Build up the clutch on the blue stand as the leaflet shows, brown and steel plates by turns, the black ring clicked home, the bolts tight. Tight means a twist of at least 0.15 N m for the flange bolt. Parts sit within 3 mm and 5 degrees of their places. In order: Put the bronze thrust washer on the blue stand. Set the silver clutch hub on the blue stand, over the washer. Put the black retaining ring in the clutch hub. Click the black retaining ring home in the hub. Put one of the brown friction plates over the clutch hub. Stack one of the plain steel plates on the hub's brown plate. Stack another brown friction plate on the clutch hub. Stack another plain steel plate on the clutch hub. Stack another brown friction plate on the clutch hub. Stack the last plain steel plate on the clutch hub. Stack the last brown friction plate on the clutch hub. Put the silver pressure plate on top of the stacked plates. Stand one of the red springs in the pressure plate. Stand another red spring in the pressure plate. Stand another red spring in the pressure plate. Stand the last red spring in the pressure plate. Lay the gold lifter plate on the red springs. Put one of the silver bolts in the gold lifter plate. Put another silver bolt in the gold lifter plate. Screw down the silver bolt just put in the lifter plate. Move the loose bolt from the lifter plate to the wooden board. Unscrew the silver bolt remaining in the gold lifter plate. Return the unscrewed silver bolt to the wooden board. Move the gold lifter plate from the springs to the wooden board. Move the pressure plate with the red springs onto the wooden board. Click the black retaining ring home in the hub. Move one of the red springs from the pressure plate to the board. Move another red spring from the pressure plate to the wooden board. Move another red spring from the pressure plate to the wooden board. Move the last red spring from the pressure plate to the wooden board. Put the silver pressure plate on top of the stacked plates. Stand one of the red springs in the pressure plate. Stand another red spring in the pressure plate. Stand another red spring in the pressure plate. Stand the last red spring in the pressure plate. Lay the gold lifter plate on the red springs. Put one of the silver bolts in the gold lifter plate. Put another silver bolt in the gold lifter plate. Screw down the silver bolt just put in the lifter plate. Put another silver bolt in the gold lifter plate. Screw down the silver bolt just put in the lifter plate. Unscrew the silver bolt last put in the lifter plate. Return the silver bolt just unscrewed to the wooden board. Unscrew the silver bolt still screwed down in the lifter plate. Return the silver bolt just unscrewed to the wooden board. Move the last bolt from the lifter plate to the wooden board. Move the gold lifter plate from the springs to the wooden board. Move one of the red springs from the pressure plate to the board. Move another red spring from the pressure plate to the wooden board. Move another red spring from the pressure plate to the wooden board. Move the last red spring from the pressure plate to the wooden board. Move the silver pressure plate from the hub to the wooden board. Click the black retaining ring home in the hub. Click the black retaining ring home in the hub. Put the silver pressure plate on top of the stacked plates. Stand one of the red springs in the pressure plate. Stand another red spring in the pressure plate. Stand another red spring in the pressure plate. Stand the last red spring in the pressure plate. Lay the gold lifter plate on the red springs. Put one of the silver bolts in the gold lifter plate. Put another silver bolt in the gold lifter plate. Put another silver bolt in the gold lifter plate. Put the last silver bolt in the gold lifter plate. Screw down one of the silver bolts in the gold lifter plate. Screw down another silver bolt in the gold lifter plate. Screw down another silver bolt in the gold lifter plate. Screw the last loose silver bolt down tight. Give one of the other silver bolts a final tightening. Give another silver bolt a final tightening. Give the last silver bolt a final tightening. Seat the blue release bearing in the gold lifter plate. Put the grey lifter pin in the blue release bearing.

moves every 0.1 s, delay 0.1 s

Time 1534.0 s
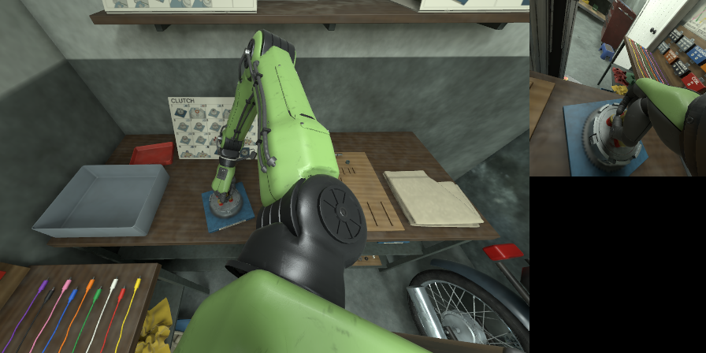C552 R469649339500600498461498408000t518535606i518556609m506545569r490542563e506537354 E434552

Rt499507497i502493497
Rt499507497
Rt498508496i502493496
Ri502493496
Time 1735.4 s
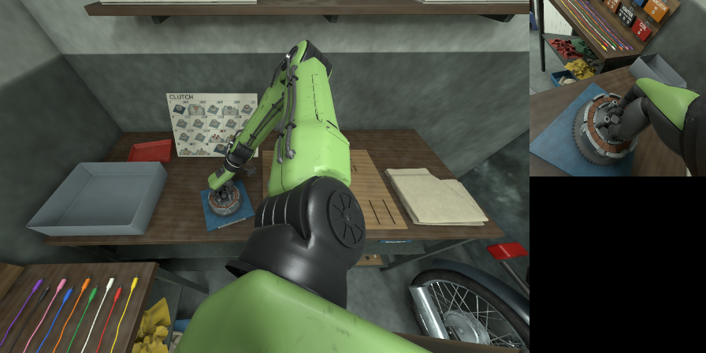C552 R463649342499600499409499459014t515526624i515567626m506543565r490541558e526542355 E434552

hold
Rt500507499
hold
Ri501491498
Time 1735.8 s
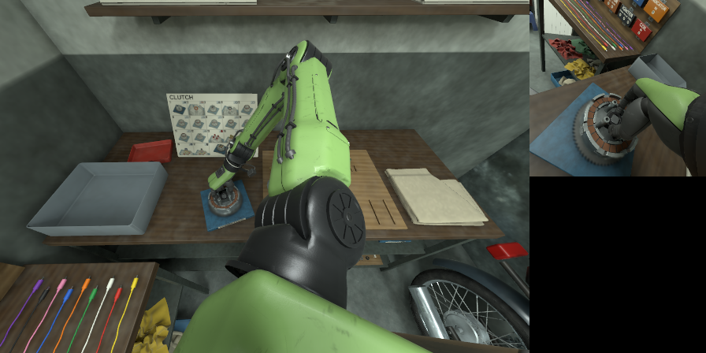C552 R463649342499600499409499459015t515526624i515567625m506544564r490542556e526542355 E434552

Ri501492498
Rt501506498i501493498
Rt501505499i501494499r500500501
Rm500500501r500500502
Rt501507498i501492498
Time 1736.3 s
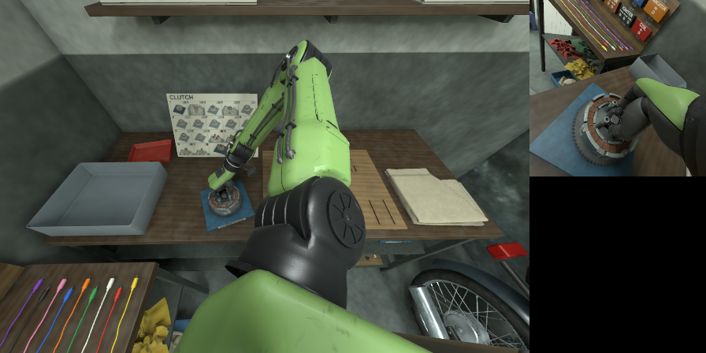C552 R463649342499600499409499459015t515525624i515567625m506544564r490542556e526542355 E434552

Ri501491498r499500500
Rt500508499i501490498m500500499
Rt500509499
hold
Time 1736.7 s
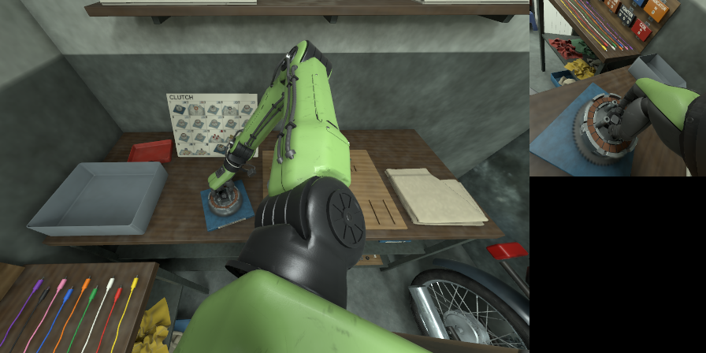C552 R463649342499600499409499459015t515525624i515566625m506544564r489542557e526542355 E434552

R500495500e499494500
R500488500t500505498i501493498m500500501e499487500
R500484500t501504499i501495499m500500502r501500501e500484500
R500487499t500503499i500496499m500500503r501499502e500487500
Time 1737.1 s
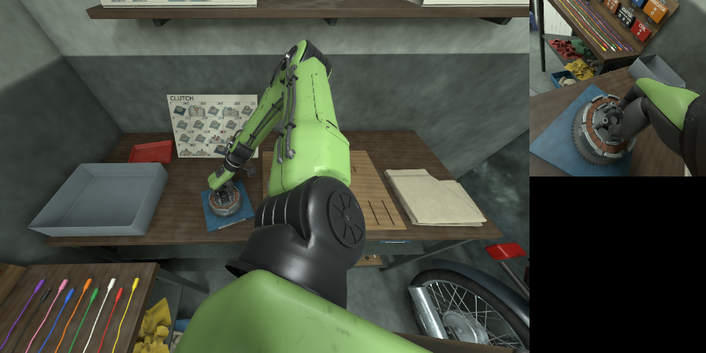C552 R463649342499600499409499459015t515526625i515567626m506544563r489542557e525542355 E434552

Rm500500504r501499503
Rt501507499i501494499
Rm500500501r500500501
Rm500500499r500500499
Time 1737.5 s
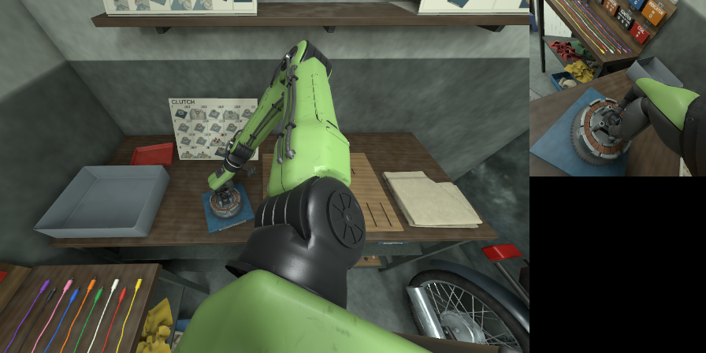C552 R463649342499600499409499459015t515525624i515567625m507544567r490541560e526542355 E434552

R500499500t500505499
Rt500504500i500495499
Rt501503500i500496499m500500501r500500501
Rt501503499i500497499m500500502r500500502
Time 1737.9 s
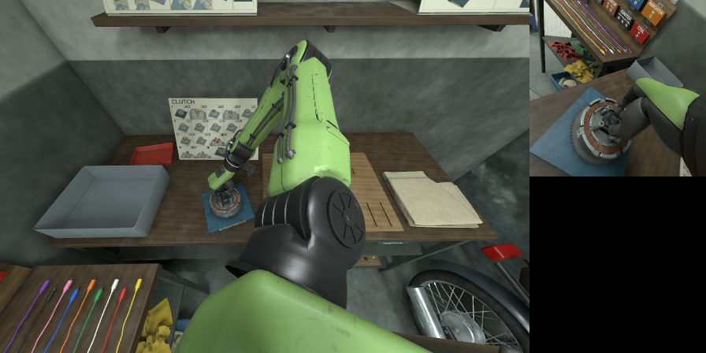C552 R463649342499600499409499459015t515525624i516567626m507544566r490541559e526542355 E434552

Rt501503499i500498499m500500503r500500503
Rt500502499m500500503r500499503
Rt500504499i500496499
Rt501508498i501491498r499500500
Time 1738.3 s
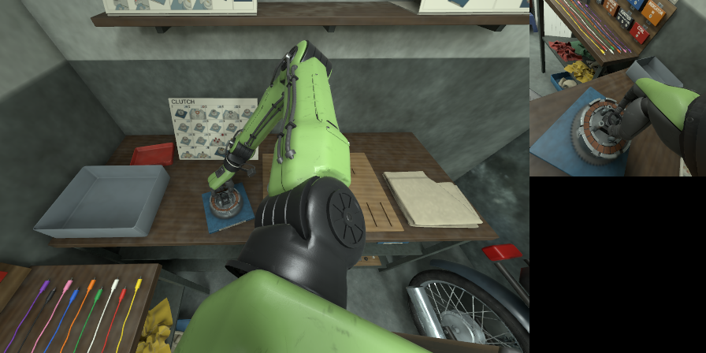C552 R463649342499600499409499459016t515525624i515567625m507544569r490541562e526542355 E434552

R500500499501500500500t501510498i501490498m500500497r500500497
hold
R500500499502500500500r500501497
R500500499m500500497r500501497
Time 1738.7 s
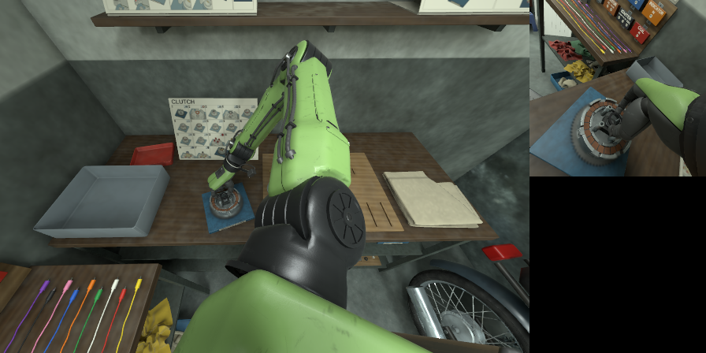C552 R463649342499600499409499459014t515526624i515566625m507544568r490541560e526542355 E434552

R500500499501500501500m500500497
hold
Rt500508499i501492498m500501498r500501499
hold
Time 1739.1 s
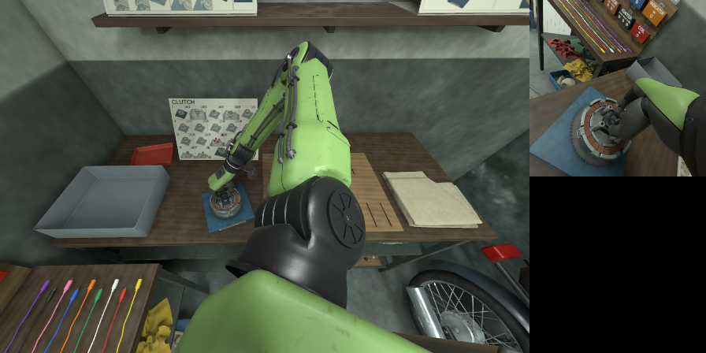C552 R463650342498600501409499459014t515526624i515566625m507544564r490542557e526543355 E434552

R499500499t500507499i501493499m500501500
Rt501505499i501495499m500500501r500500501
Rt501504499i501496499m500499503r500499502
R500501500t501503499i501497499m500499503r500499503
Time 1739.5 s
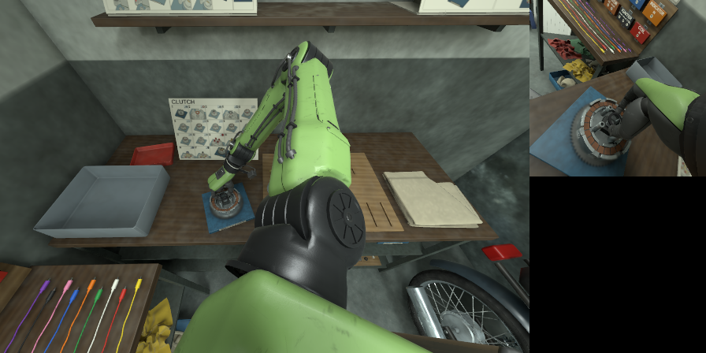C552 R463650341498600501409499459015t515525625i515566626m507545564r490543557e526542355 E434552

R500502500m500499504r500499503
R500503500t500505499i500496499r500499503
R500503500t501509498i501491498r500500501
R500504500m500501498r500501498
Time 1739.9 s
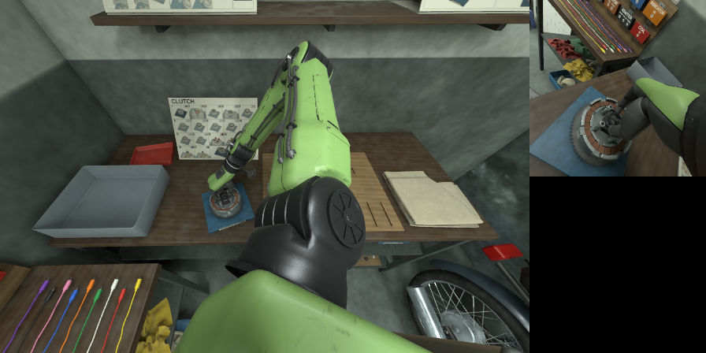C552 R463650341498600501409499459015t515525624i515567625m507543568r490541560e526542355 E434552

R500504500t501509498m500500497
R500505500i501491498r500501497
R500505499m500500497r500501497
R500504499
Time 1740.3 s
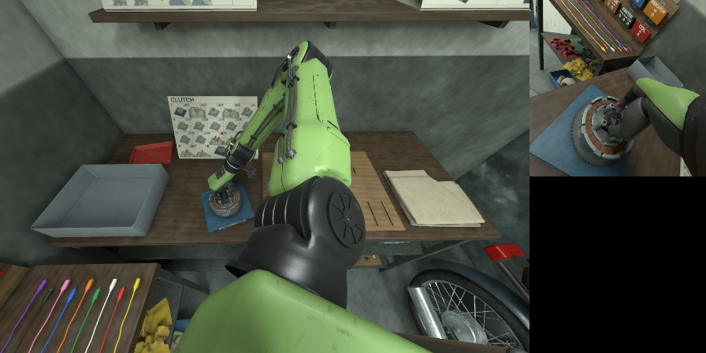C552 R463650342498600501409499459014t515526624i515566625m507544566r490542558e526543355 E434552

R500504500
R500504500
R499504500m500501499
R499503500
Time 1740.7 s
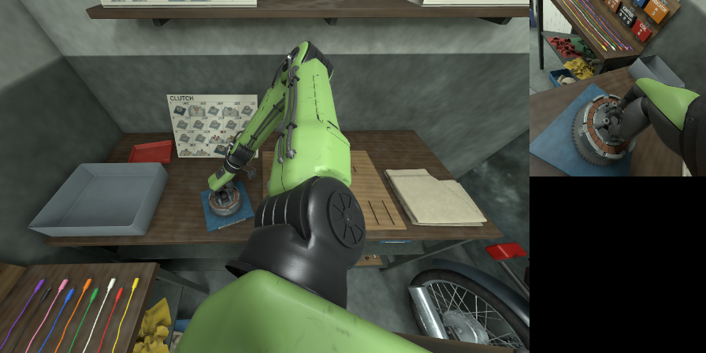C552 R463650341498600501409499459014t515526624i515566625m507544563r490543556e526543355 E434552

R500502500
R500501499
R500501499
hold
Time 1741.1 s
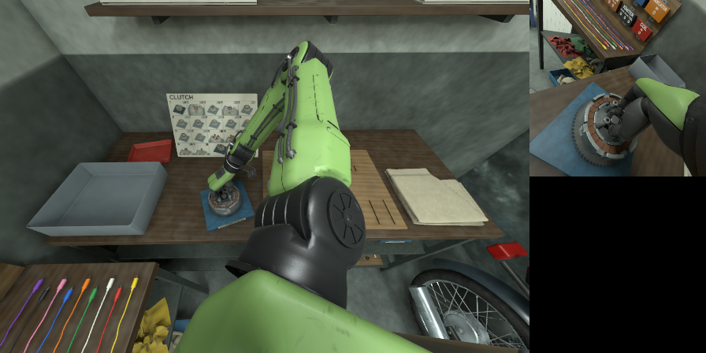C552 R463650341498600501409499459015t515526624i515566625m507545563r490543556e526542355 E434552

hold
Rt500505499i500495499
Rt500501500i500499500
Rt500499500i500501500
Rt500497500i500502500
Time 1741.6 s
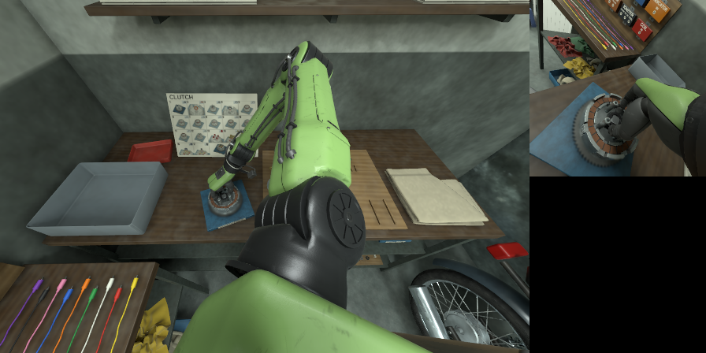C552 R463650341498600501409499459016t515525624i515567625m507545563r490543556e526542355 E434552

Rt500497500i500503500
hold
Rt500499500i500503500m500499503r500499503
Rm500499506r500498506
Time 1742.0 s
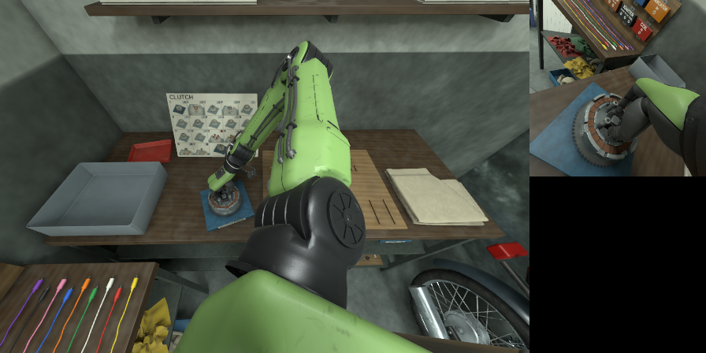C552 R463650341498600501409499459020t515522624i515570626m507545563r490543556e526542355 E434552

Rr500497507
Rm499500506r500499505
Rm499500506r500499504
Rm500500502
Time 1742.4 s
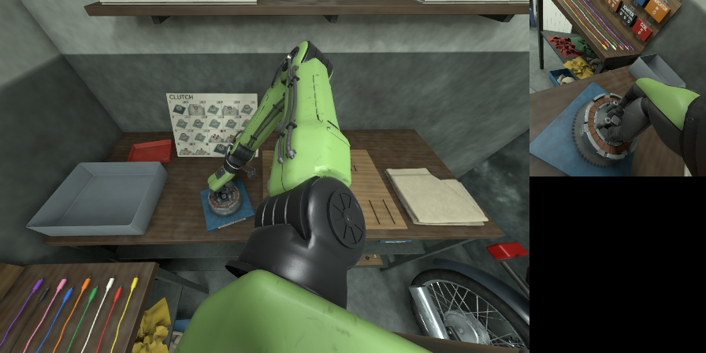C552 R463650341498600501409499459021t515522624i515572626m507544569r490540563e526542355 E434552

Rm500500502r500500502
R500499500m500500502
R500495500e499494500
R500490500e499489500
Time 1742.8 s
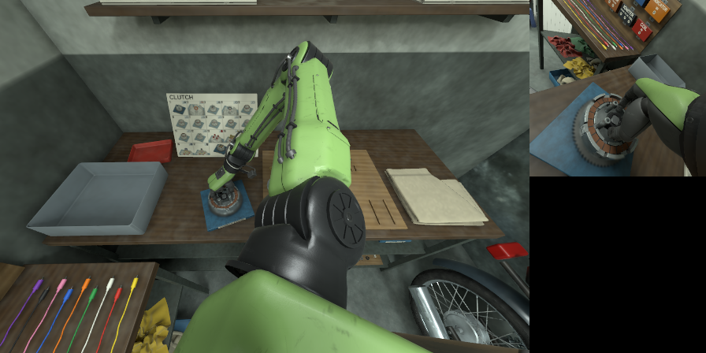C552 R463650341498600501409499459021t515522624i515572626m506543573r490540566e526543355 E434552

R500490500e499489500
hold
hold
R500500500
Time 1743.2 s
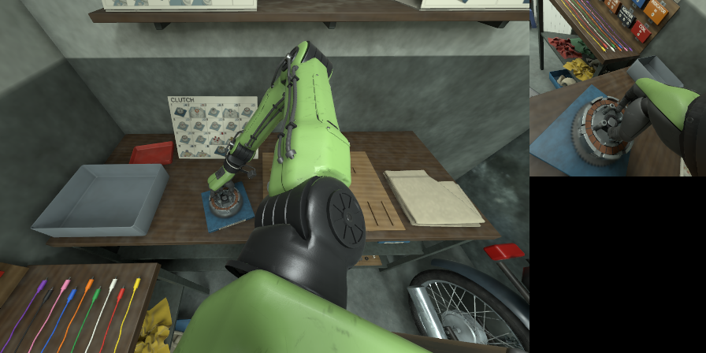C552 R463649342499600501409499459021t515522624i515572626m506543574r490540566e526542355 E434552

hold
hold
R500499500500501499500
R500500501499501499500
R500500501499501499500
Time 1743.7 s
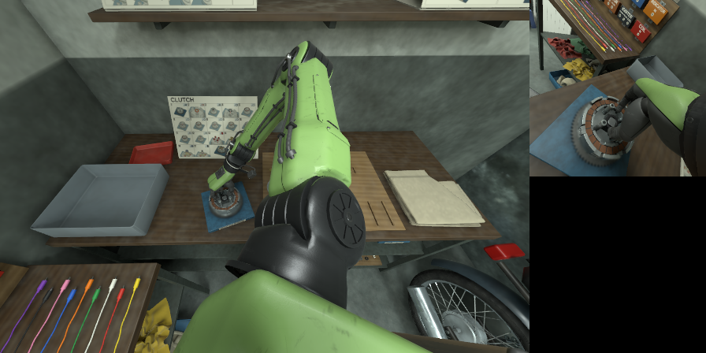C552 R463649342499600501409499459021t515522624i515572626m506543574r490540566e526542355 E434552

R500500501499501499500
hold
hold
Rt500504500i500495500
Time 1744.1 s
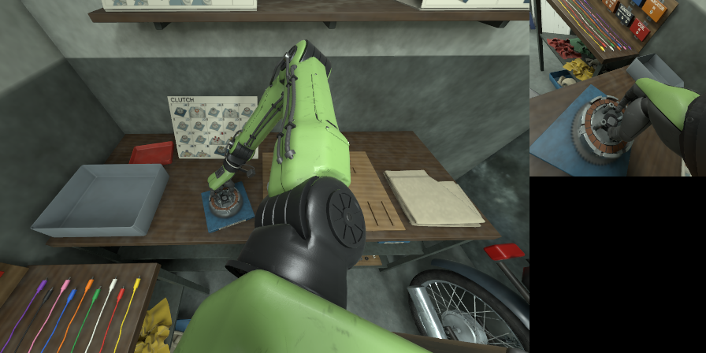C552 R463649342500600500408500460021t515522624i515572626m506543574r490540566e525542355 E434552

Rt500511500i500489500
Rt501504499i501495499
Rt500501500i500497500
Rt500503500i500497500
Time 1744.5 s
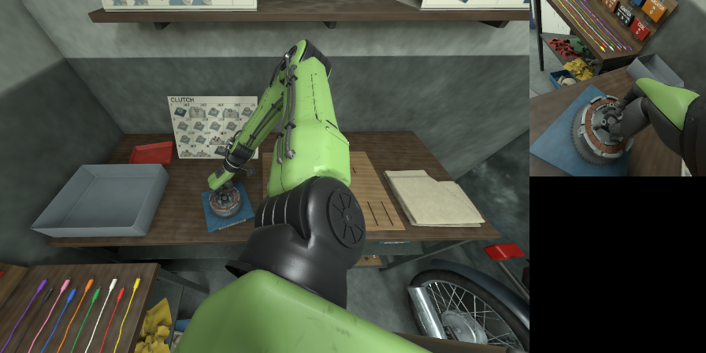C552 R463649342500600500408500460010t515529624i516564625m506544574r490540566e525542355 E434552

Rt500502500
Rt500504500i500496500
Rt500501500i500497499
Rt500505499i501493498m500500498r500500499
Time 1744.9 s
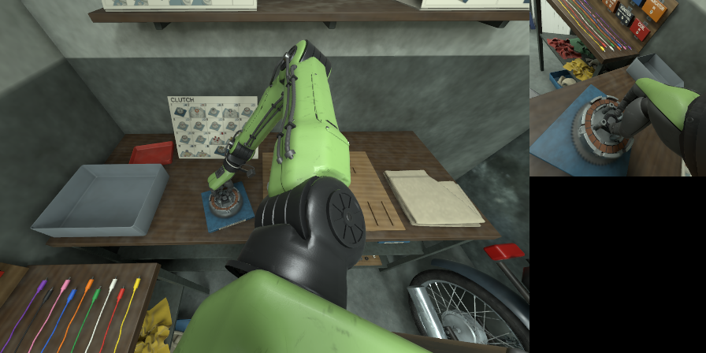C552 R463649342500600500408500460007t515531624i515561626m506544574r490540566e525542355 E434552

Rt500499500i500499500m500500501r500500501
Rt500503499i500496499m500500499r500500499
Rt501506498i501495498m500500497r500500497
Rt500499500i500501500m500500501r500499500
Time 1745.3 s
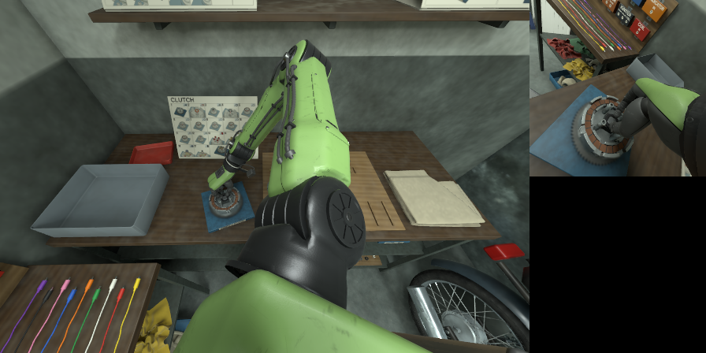C552 R463649342500600500408500460002t515533623i516557625m506544574r490540566e525542355 E434552

Rt500502500i500499500m500499500r500500499
Rt500503500i500498500m500500497r500501498
R500501500m500500497r500500497
R500504500t500497501i499506501m500500502r500500502
R500508500i499508502m500500502e500508500
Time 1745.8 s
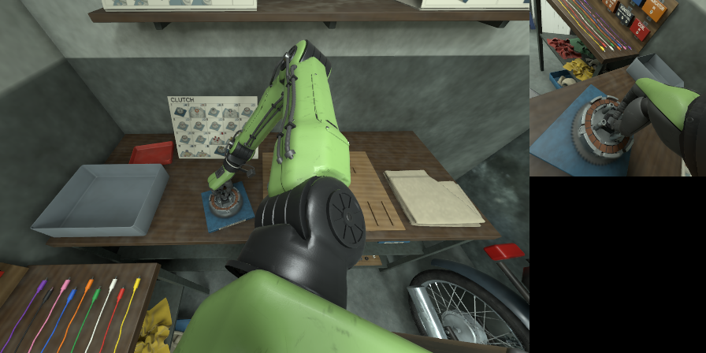C552 R463649342500600500408500460000t516538623i517553624m506543570r490541562e525542355 E434552

R500509500m500500502e500509500
R500506500m500500501
Ri499506502
Rt499498501i499507502
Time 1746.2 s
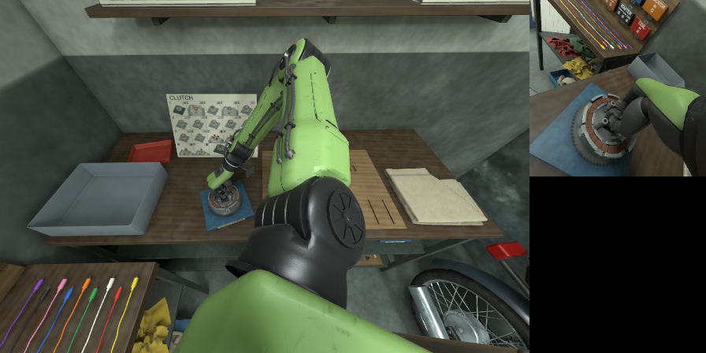C552 R462649343500600500408500460001t515534623i516556624m506543573r490540566e524541356 E434552

Ri498508502
Ri498510502
R502504500t499499502i498511503
R502501500i498512503e506501500
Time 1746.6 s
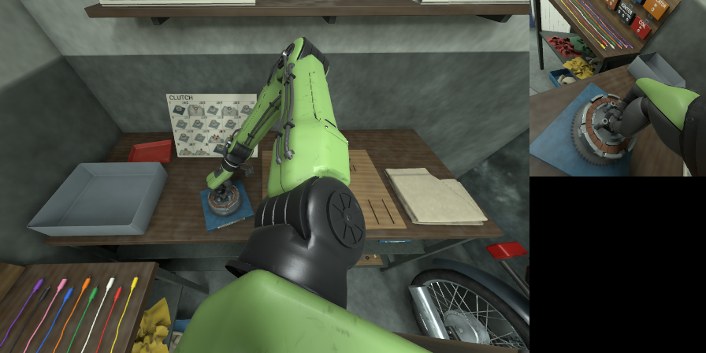C552 R461649343501600500408501460001t515533624i516555624m506543574r490540566e523541356 E434552

R502497500t499498502i498513503e507497500
R502496500i498513503e506496500
R501497499t500499500
R501498499t500501499i500497499
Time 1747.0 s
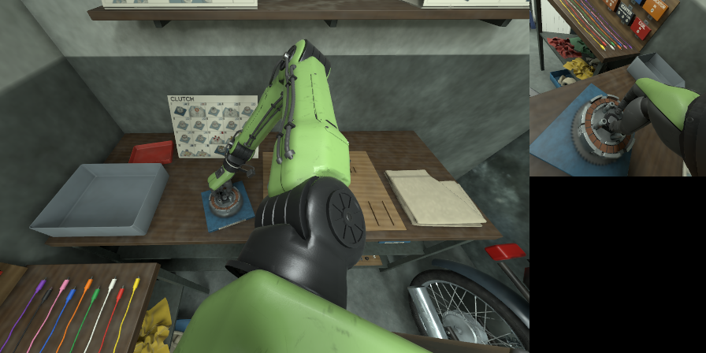C552 R463650342501600500408500460009t515532626i514568627m506543574r490540566e525542355 E434552

Ri501493499
Ri501493498
hold
Rt500495499i500504499
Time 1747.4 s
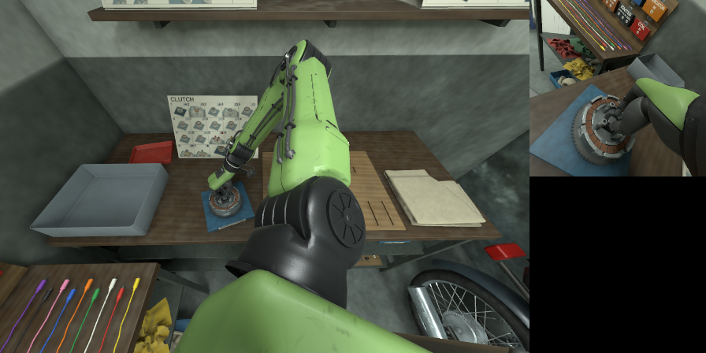C552 R463650342500600499408500460004t515533625i515561626m506543574r490540566e525542355 E434552

R500499500500501500500t500487500i499513500
hold
hold
Ri500503500
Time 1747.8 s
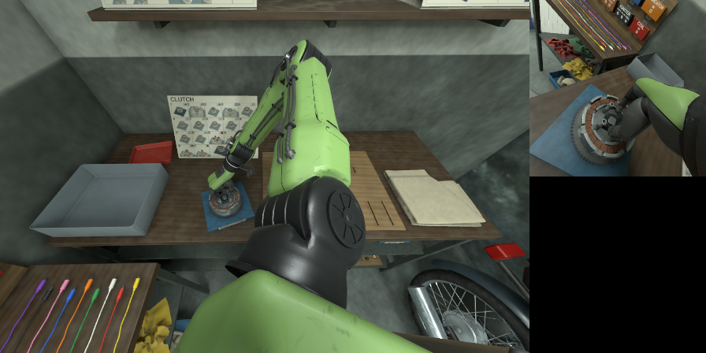C552 R463649342500600499408500461021t515522625i515572625m506543574r490540566e525542355 E434552

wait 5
R500500500
R500501500
R500502499
R500503499
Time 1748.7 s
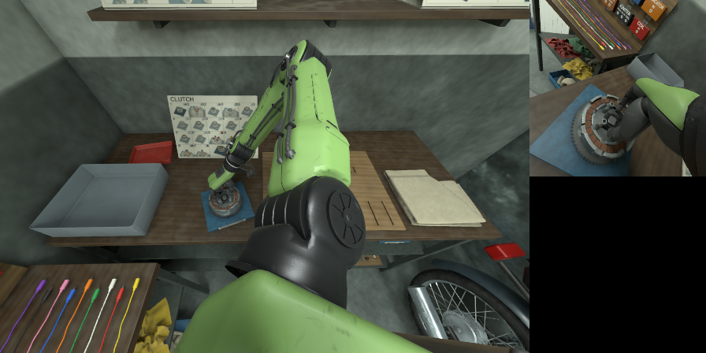C552 R463649342500600499408500461024t515520625i515574625m506543574r490540566e525542355 E434552

R500504500
R500504500
R500504500
R500504500
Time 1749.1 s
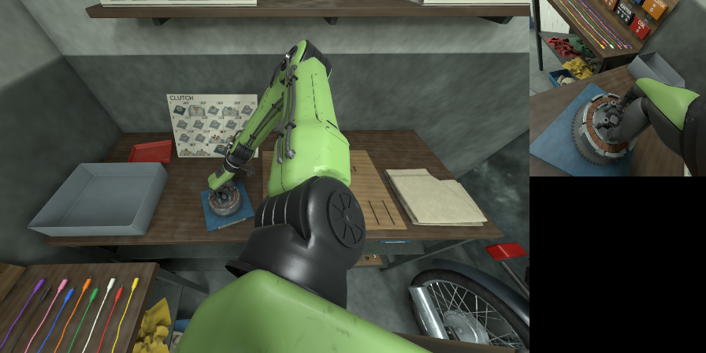C552 R463650342500600499408500461024t515520625i515574625m506543574r490540566e525542355 E434552

R500503500
R500502500
R500502499
hold
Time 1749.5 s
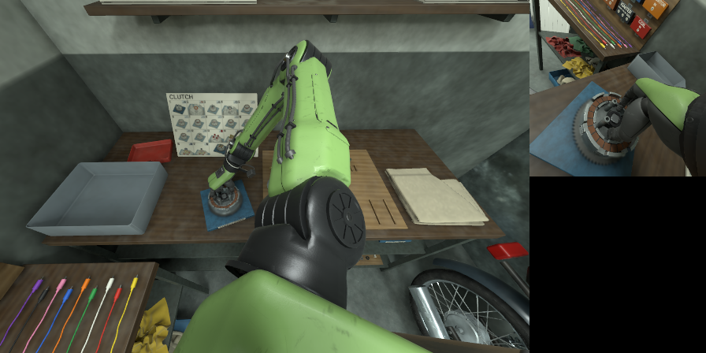C552 R463650342500600499408500461024t515520625i515574625m506543574r490540566e525542355 E434552

hold
Rt500504500i500498500
Rt500507500i500495500
Ri500495500
Rt500506500i500495500
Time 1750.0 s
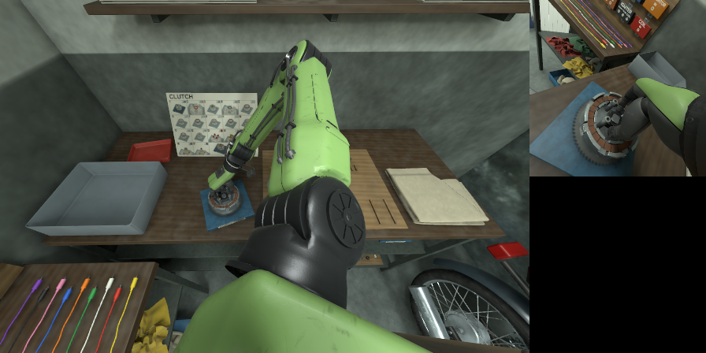C552 R463650342500600499408500461018t515524625i515571625m506543574r490540566e525542355 E434552

Rt500501500i500495500
Rt500502499i500498499
Rt501510497i501491498m500500499r500500499
Rt502519494i503484495m500500497r500500497
Rt502523493i503480494
Rm500500497r500500497
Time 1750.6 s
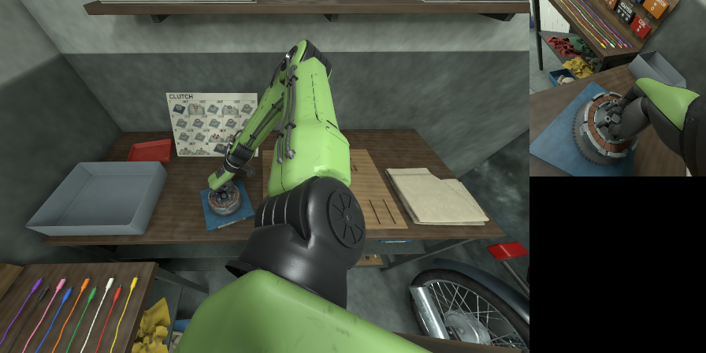C552 R463650342500600499408500461013t515527624i515567625m506543573r490540565e526542355 E434552

Rm500500497r500500497
Rt502521494m500500497
Rm500500497r500500497
hold
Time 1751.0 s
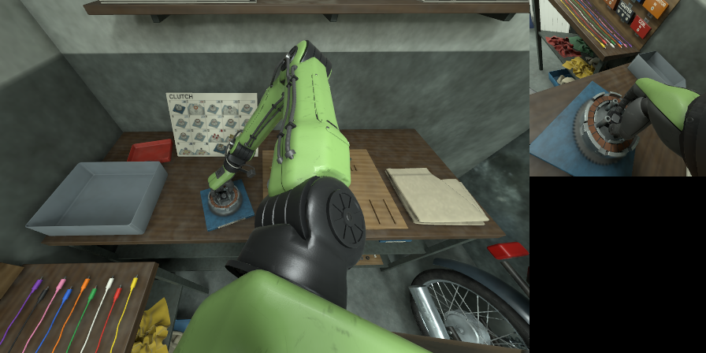C552 R463650342500600499408500461012t515528624i515567625m507543569r490540561e526542355 E434552

Rm500500497r500501497
hold
R499499500m500500497r500501498
R499497500
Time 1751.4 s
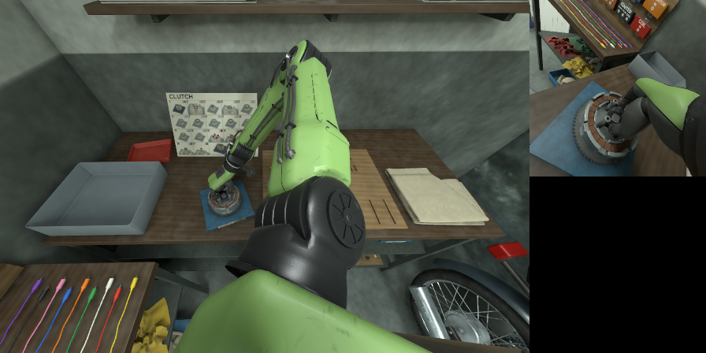C552 R463650342500600499408500461012t515528624i515567625m507543565r490541557e525542355 E434552

hold
Rt501521493m500501499r500501499
hold
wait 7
R500498499
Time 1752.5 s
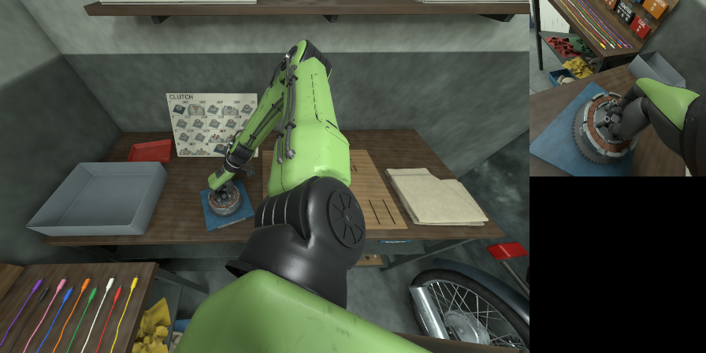C552 R463650342500600499408500461013t516528624i515567625m507544563r490543556e525542355 E434552

R500497499
hold
Rt502514495m500501500
Rt502515495i502485495
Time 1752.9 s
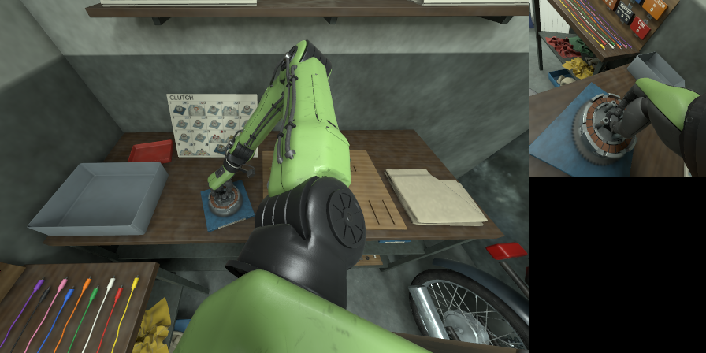C552 R462649342500600499408500461004t515534623i516562624m507545563r490543556e525542355 E434552

hold
Rt502514495i502486495r500501500
Rt501511496i501489496
Rt501509498i501492498
Rt501507498i501494498
Rt501505499i501495499
Rt501503499i501498499
Rt500502500i500499500
Rr500499501
Rt500504499i500497499
hold
R500500500499499500500t500501500i500499500
R500497501497496500500t500502500m500499501
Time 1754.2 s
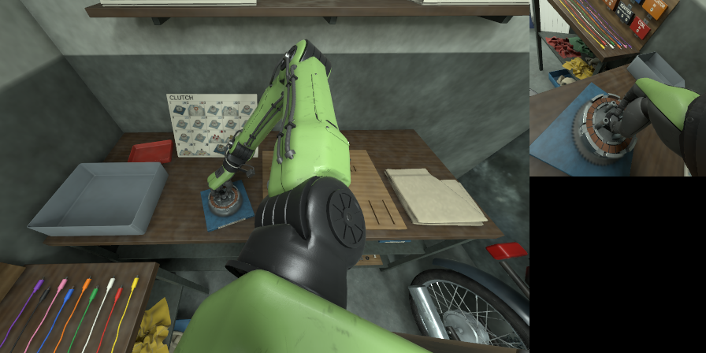C552 R462649342500600499408500461005t515533623i516562624m507545563r490543557e525542355 E434552

R500493501494493501500t501503499i501498499
R500486501491490501500t500501499i500499499
R498482501490492500500t500495501i499503501m500499509r500498508
R493484501493501499500
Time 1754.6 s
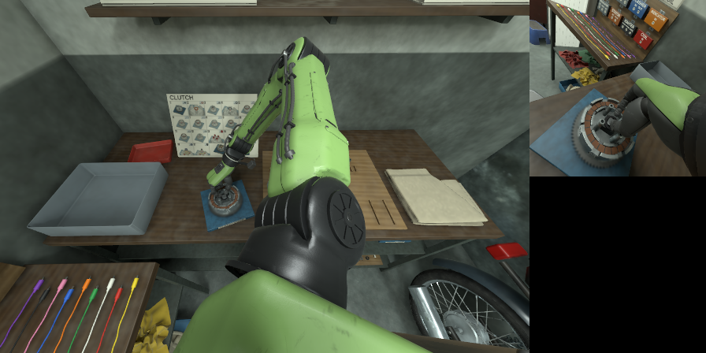C552 R462645342500599489413494451002t515535623i516560623m507544564r490542557e524541355 E434552

R492490500496505498500r500498508
R496496500499503499500m499501503
Rm499500502
hold
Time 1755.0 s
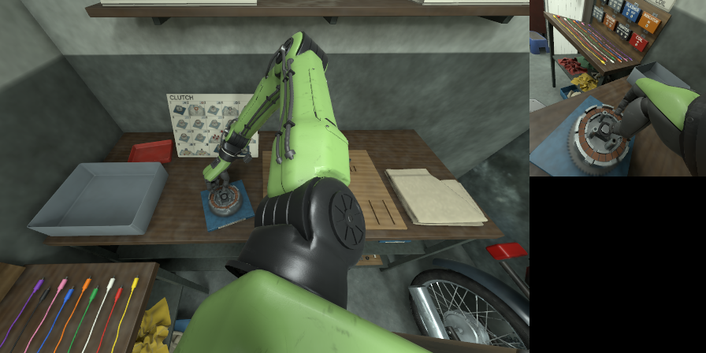C552 R460642342501599484411493454009t515530624i515564625m506544573r490540566e523539355 E434552

R500498500499499500500
R500494500497498500500
R497493499497501499500
R492495497498507499500
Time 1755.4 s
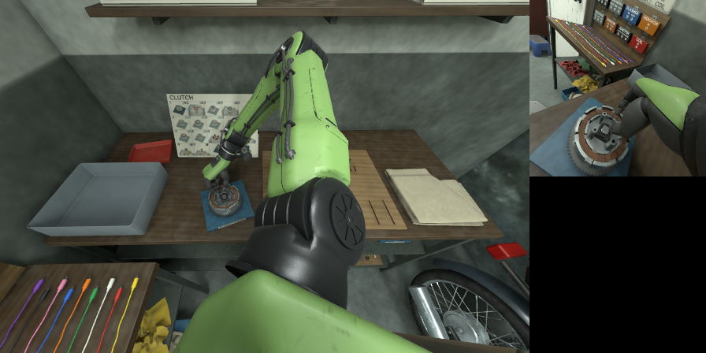C552 R460640342501598481412492454009t515530624i515564625m506543574r490540566e522538355 E434552

R488497494501513499500
R485498492503516498500
R485498489504517498500
R486498488505517499500
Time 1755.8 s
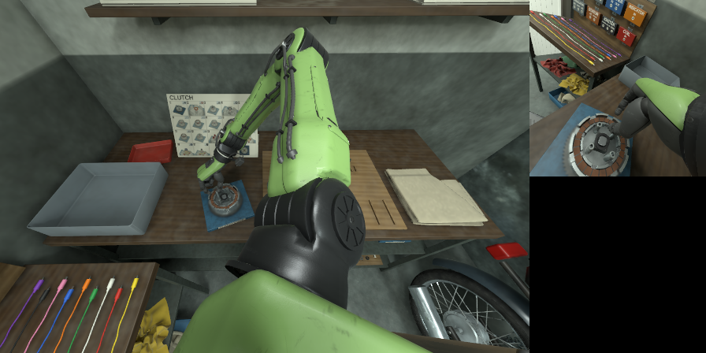C552 R454639339500599483404495471009t515530624i515564625m506543574r490540566e522537354 E434552

R490498488505517500500
R494498490505517500500
R498499492505517500500
R501500493505517499500
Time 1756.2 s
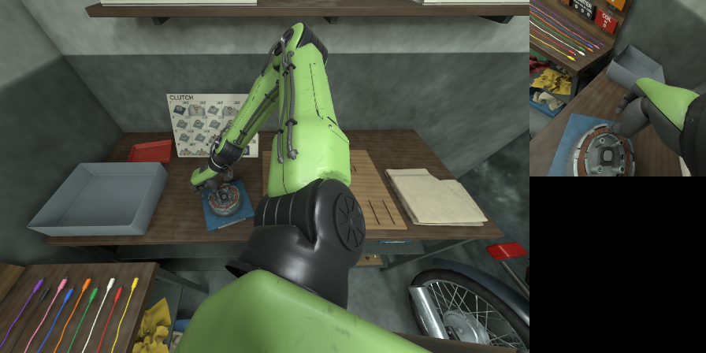C552 R451638335498600491400498497009t515530624i515564625m506543574r490540566e521535354 E434552

R506502495505517499500
R510505498504517499500
R514507501503516499500
R515507502503514499500
